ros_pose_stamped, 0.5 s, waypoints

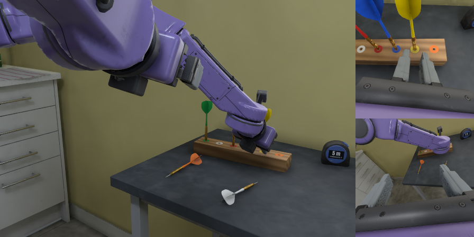R 409 41 325, 31 90 -30, 89 -38 -24, 94. L 703 398 68, 45 67 -60, 72 -67 -21, 22. Camera 376 -428 384, 12 96 -27, 99 -12 0
right_pose: {position: {x: 0.4088, y: 0.0410, z: 0.3254}, orientation: {x: -0.709, y: -0.385, z: -0.434, w: 0.402}}
right_gripper: {position: 0.0940}
left_pose: {position: {x: 0.7029, y: 0.3977, z: 0.0682}, orientation: {x: -0.837, y: -0.313, z: -0.365, w: 0.262}}
left_gripper: {position: 0.0224}

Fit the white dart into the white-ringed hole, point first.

right_pose: {position: {x: 0.4088, y: 0.0411, z: 0.3254}, orientation: {x: -0.709, y: -0.385, z: -0.434, w: 0.402}}
left_pose: {position: {x: 0.6816, y: 0.3639, z: 0.0743}, orientation: {x: -0.921, y: -0.008, z: -0.229, w: 0.316}}
left_gripper: {position: 0.0304}
